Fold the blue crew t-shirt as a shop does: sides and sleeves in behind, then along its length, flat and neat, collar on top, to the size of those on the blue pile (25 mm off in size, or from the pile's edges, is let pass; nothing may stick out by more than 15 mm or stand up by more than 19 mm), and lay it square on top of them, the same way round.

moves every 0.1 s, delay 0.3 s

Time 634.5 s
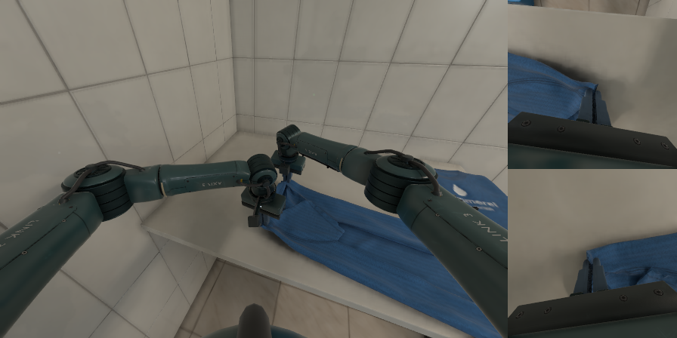C536 R533614389511597522588500453004e563551312 L507613341507599514412500547004e432555311 E500536

R501482499502500501500 L501482500502500501500
R502481500 L502481500502500501500
R501481500502500501500 L501481499502500501500
R500481500502500501500 L500482499502500501500
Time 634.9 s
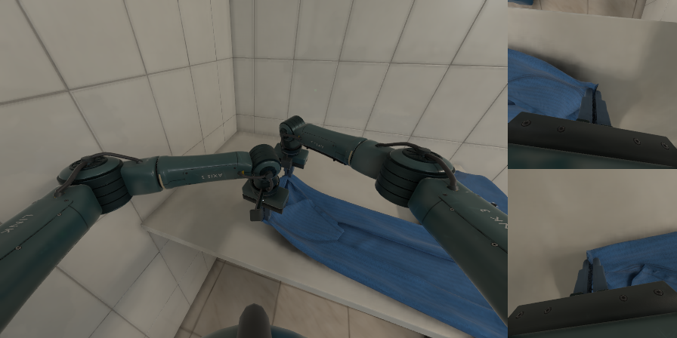C536 R534606389509597523588503453004e567547312 L507606340506599516412497547004e432551311 E500536

R501481499502500500500 L500482500502500501500
R501482500502500500500 L501481500
R500481501503500501500 L501481500502500501500
R499481500 L500482500502500501500
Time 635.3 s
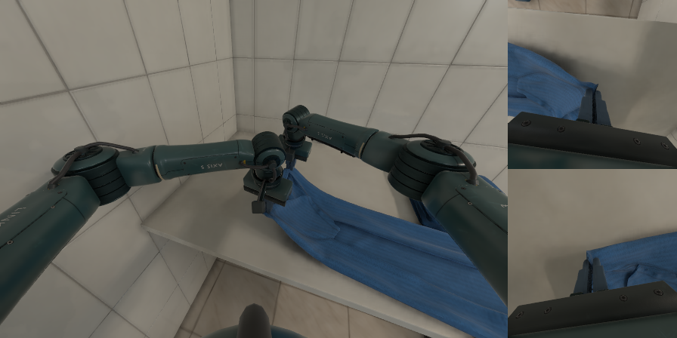C536 R534597389508596526588505453004e570543311 L508597340504598520412494547004e433546312 E500536

R500482500502501501500 L499483500502500501500
R500482500502501501500 L499482501502500501500
R499483501502500501500 L499482501502500501500
R498483501502500501500 L499483501502500501500
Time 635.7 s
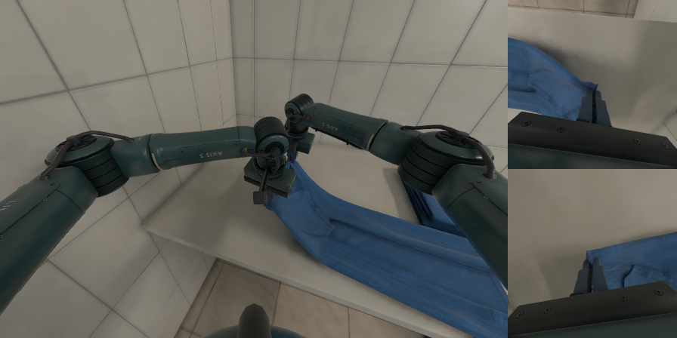C536 R534589389507595530588508453004e572539311 L508589340503597522412492547004e433541312 E500536

R498484501502500501500 L498485501
R498485501502500501500 L498485501501500501500
R498486501502500501500 L498485501502500501500
R498486501 L498487501502500501500
